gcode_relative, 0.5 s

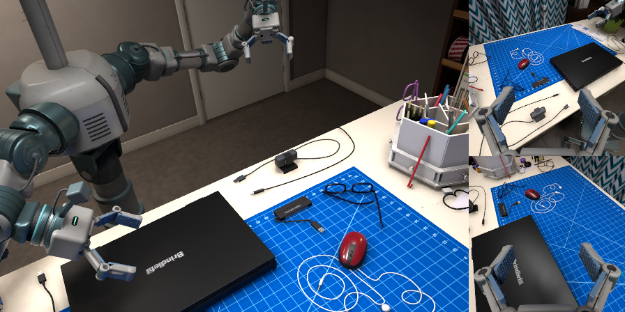R 398 -352 232, 74 36 -56, 43 -90 -2, 96. L 475 218 325, 29 -85 -45, -95 -32 -1, 95. Camera 745 -662 721, -33 72 -61, 93 34 -11

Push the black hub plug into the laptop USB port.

T1 G91 G1 X-0.4 Y0.0 Z0.8
T2 G91 G1 X35.7 Y-53.5 Z-48.5 A6.1 B3.9 C6.5 S67.2
